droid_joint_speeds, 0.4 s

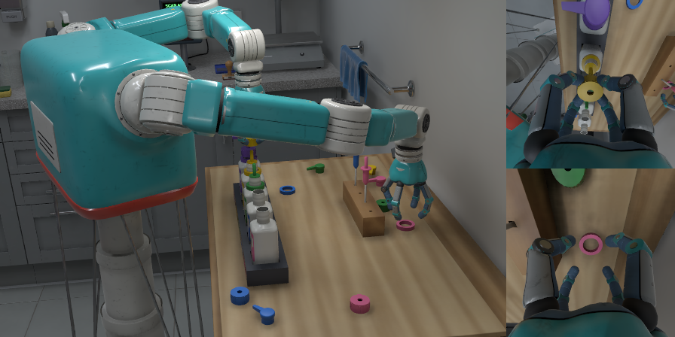R joints 69 38 -73 53 -96 76 -84, 587 -289 59, 0 0 -100, 36 -93 0, 60, tips 0 -37 123, 36 0 123, 0 37 123, -36 0 123. L joints 98 17 -77 100 -83 85 128, 320 -53 225, 0 0 -100, 90 43 0, 29, tips 0 21 122, 22 0 122, 0 -22 122, -21 0 122. Torso joints 534. Base. Camera -357 -1292 730, 44 81 -38, 87 -50 -5

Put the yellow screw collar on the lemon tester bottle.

[0.00, 0.00, 0.00, 0.00, 0.00, 0.00, 0.00, 0.52, 0.000, 0.000, 0.000, 0.000, 0.000, 0.000, 0.000, 0.000, 0.000, 0.000, 0.000, 0.000, -0.12, 0.00, -0.12, 0.04, -0.14, -0.10, 0.01, 0.89, 0.000, 0.000, 0.000, 0.000, 0.000, 0.000, 0.000, 0.000, 0.000, 0.002, -0.003, -0.002, 0.000, 0.000, 0.000, 0.000]
